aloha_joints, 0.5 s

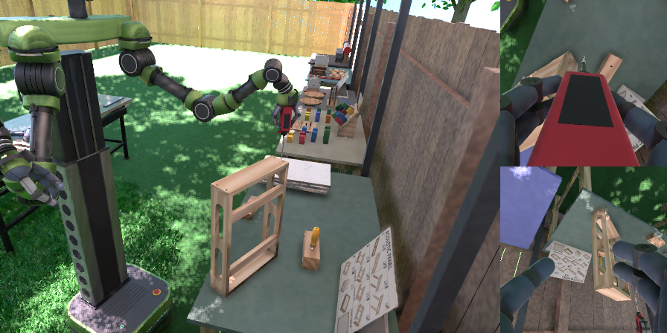R joints 53 26 130 38 -109 -153, 451 -474 1371, 39 41 -82, -77 63 -5, 55, tips 0 -37 145, 12 35 146, -12 36 147. L joints 8 59 72 -21 -95 -157, 758 357 1388, 0 2 -100, 77 64 1, 35, tips 0 26 144, 12 -26 146, -12 -26 146. Torso joints 831. Base. Camera 1229 -900 1867, -39 80 -46, 88 47 6
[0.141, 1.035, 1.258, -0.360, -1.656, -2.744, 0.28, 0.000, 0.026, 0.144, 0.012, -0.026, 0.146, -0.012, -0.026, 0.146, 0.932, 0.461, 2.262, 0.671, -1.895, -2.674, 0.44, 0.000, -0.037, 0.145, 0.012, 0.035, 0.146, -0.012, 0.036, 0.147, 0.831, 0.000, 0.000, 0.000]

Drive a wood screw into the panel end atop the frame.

[0.001, 1.332, 0.906, -0.378, -1.641, -2.663, 0.16, 0.000, -0.013, 0.125, 0.012, 0.010, 0.129, -0.012, 0.010, 0.128, 0.933, 0.461, 2.262, 0.673, -1.895, -2.674, 0.44, 0.000, -0.036, 0.145, 0.012, 0.035, 0.146, -0.012, 0.036, 0.147, 0.831, 0.000, 0.000, 0.000]
